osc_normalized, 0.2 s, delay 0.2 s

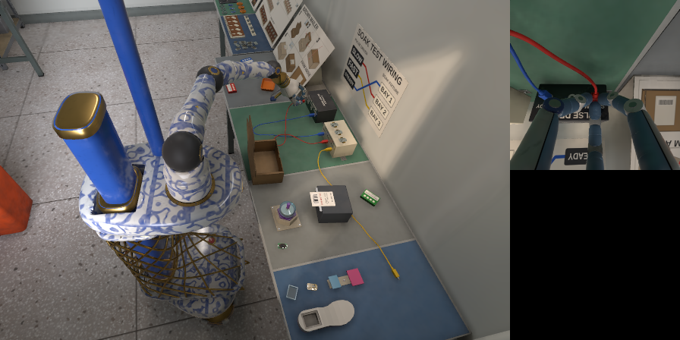R 524 567 856, 62 16 -77, 18 93 33, 4, tips 0 -13 146, 10 7 146, -4 2 142. Base. Camera 208 -567 1808, 6 60 -80, 100 -5 4

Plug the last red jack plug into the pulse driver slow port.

[0.027, 0.006, -0.007, 0.005, 0.003, 0.004, 1.00, 0.000, 0.000, 0.000, -0.006, 0.006, 0.000, 0.017, -0.011, -0.012, 0.000, 0.000, 0.000]
